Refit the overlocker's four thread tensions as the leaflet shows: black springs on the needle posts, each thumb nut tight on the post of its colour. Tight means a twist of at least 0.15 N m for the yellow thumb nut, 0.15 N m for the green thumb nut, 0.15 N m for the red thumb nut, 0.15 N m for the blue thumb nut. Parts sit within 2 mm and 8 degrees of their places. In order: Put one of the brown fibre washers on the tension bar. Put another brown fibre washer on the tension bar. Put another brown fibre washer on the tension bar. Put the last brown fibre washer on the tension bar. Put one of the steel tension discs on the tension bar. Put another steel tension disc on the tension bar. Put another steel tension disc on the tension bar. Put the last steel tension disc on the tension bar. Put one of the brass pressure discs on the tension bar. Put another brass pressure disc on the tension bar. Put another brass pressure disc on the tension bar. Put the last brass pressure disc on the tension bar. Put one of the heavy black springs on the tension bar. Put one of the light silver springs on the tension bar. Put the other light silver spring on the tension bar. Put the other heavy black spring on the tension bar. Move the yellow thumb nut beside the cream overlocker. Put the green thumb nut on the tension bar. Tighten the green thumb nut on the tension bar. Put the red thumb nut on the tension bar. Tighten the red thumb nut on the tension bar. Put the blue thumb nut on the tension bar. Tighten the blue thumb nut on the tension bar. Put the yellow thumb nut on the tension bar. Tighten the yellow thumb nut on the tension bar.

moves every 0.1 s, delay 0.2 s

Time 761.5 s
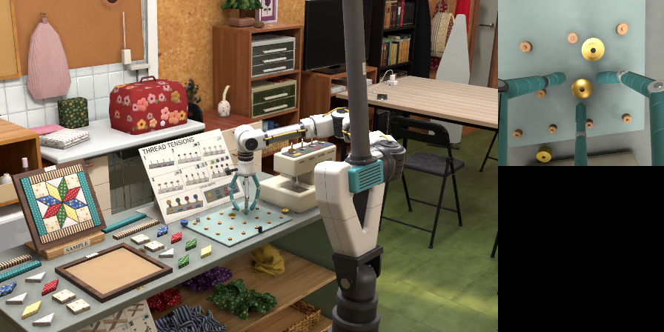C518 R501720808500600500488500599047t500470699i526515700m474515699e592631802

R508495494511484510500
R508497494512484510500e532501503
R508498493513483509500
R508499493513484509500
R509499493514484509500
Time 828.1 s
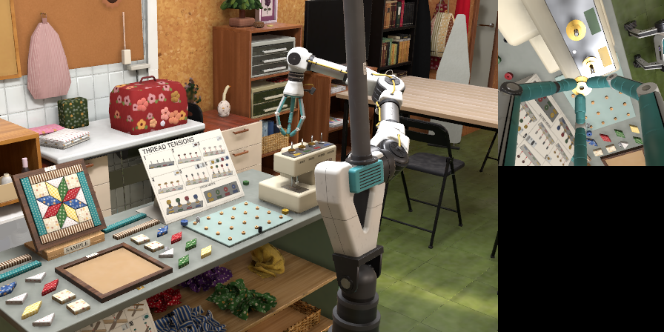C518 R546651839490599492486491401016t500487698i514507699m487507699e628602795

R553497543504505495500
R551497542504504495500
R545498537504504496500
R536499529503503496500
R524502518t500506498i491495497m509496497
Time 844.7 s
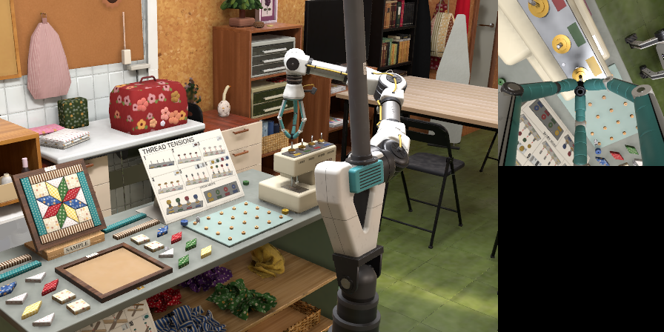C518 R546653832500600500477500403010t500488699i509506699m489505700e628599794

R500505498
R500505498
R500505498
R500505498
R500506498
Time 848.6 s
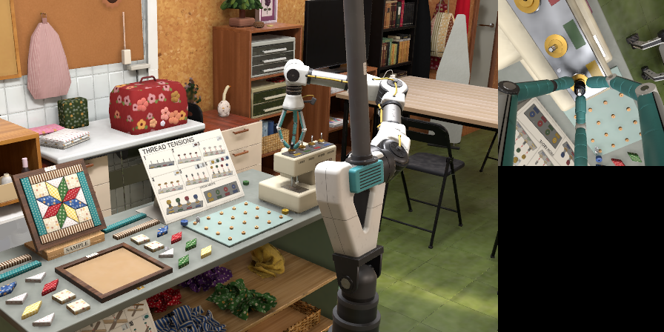C518 R546663831500600500477500403023t500481699i515508700m485508700e629603795

R500497498
R500494498
R500489498e496494499
R499483498
R494481496
R484481490
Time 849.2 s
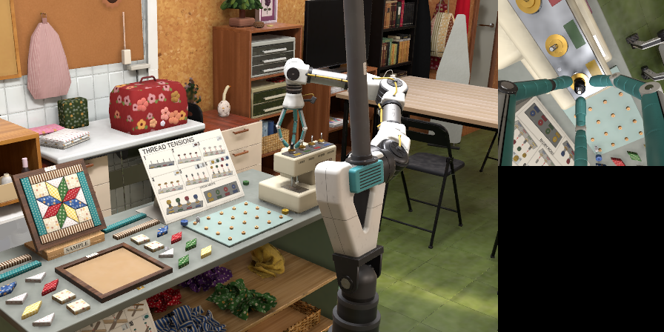C518 R546660831500600500477500403027t500480699i517510700m483509700e629602795

R471488484
R456500476e466490501
R447512471e461492501
R444521469e457494501
R444526469
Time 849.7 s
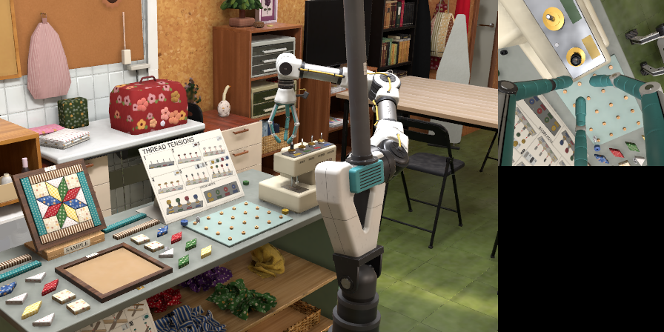C518 R533657825501600500477500403027t500480699i517510700m483509700e619597794

R445528470
R446530470
R446532471e454507499
R447534471e451507497
R447534471
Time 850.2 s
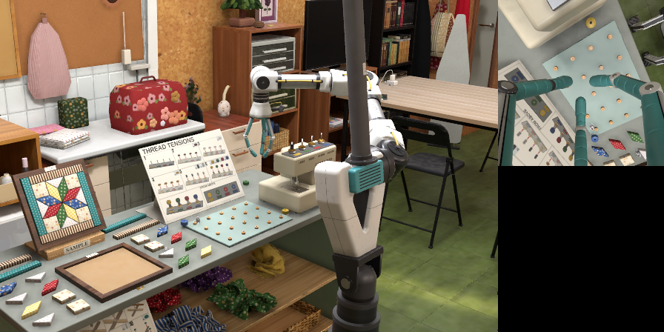C518 R511669813501600500477500403027t500480699i517510700m483509700e600598795

R448534471
R448534471
R448535472e450517490
R447535472e448517487
R447534471e447520484
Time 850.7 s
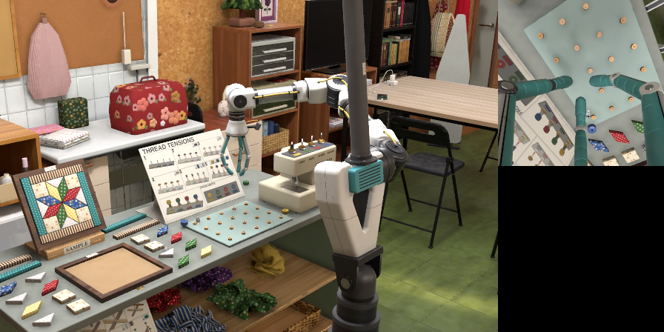C518 R489684802501600500477500403027t500480699i517510700m483509700e579602792

R448534471e448523482
R448534471e447526479
R449535472e448528476
R455535475e455529477
R467535481e465528482
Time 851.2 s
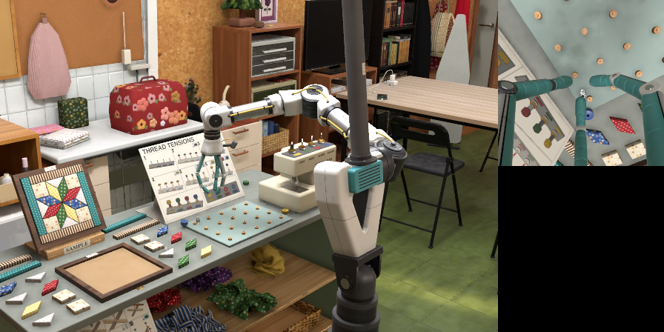C518 R469697792501600500477500403027t500480699i517510700m483509700e562609786

R480532488e477525489
R490526494e487519494
R496518496
R499509498
hold
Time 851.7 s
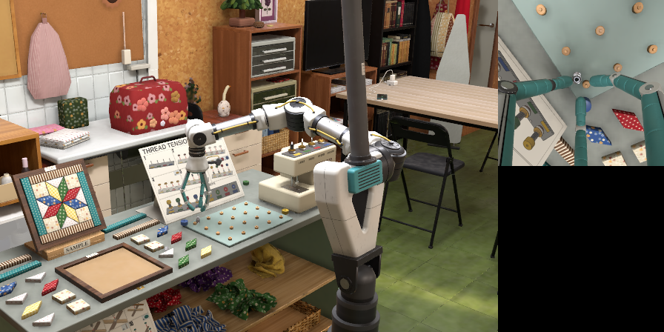C518 R458711786501600500477500403027t500480699i517510700m483509700e548618779

R501500499
hold
hold
hold
hold
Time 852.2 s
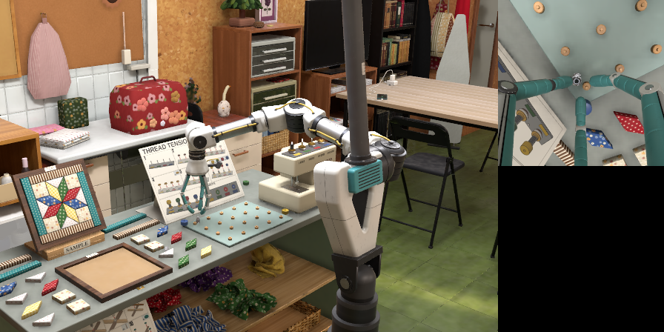C518 R458713786500600500477500403027t500480699i517510700m483509700e548620779

R499506502
R498513504
R498518504
R499517501
R500512499
R501510499
R501508499
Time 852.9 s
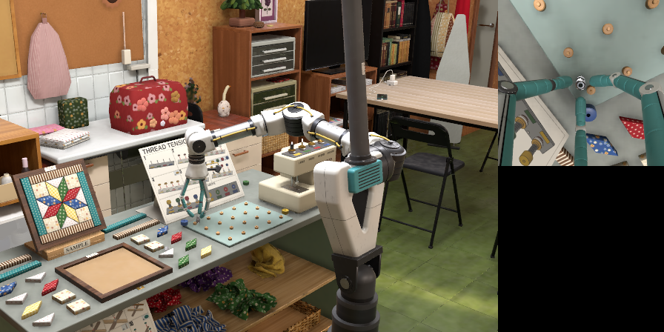C518 R457718787500600500477500403027t500480699i517510700m483509700e547624779

R500506499
hold
hold
hold
Rt500502501i497498500m503499500
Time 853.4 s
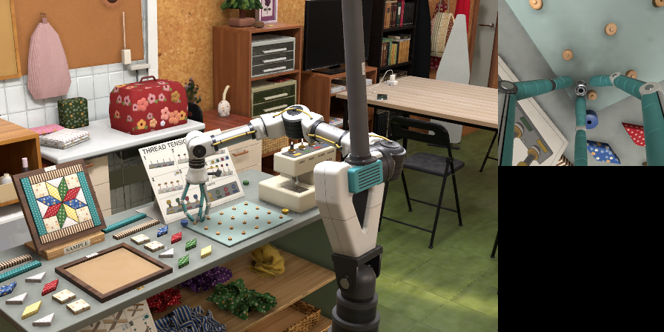C518 R457721787500600500477500403027t500480699i517510700m483509700e546625779

Rt500504501i495497500m505497500
Rt500505500
Rt500506500i495497500m505497500
Rt500506500i495497500m505497500
Rt500506500i495497500m505497500
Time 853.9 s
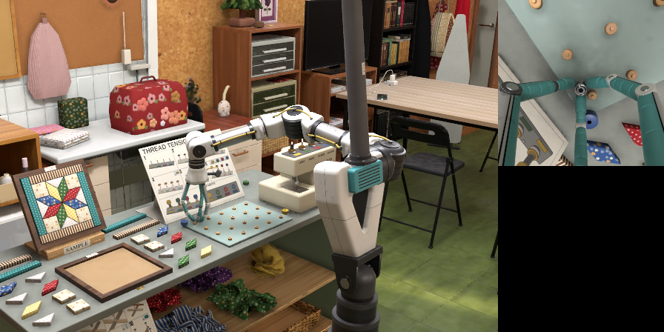C518 R457721787500600500477500403015t500486700i512507700m488507700e546625779

Rt500503498i496498498m504498498
Rt500507497i491495496m509495496
Rt500511495i486492493m514492493
Rt500512496i486491494m514491494
hold
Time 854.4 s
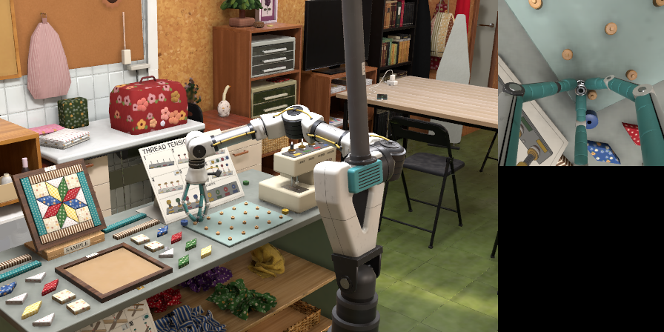C518 R457721787500600500477500403011t500488699i510506700m490506700e546625779

hold
R501495499
R501490499e498495498
R501482499
R503475501
R513466506
R526460514
